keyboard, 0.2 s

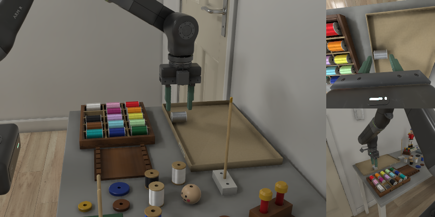R 51 415 1042, 0 100 0, 99 0 17, 51. Base. Camera 471, 0 38 93, 100 -1 0

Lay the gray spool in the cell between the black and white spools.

> d1 f12
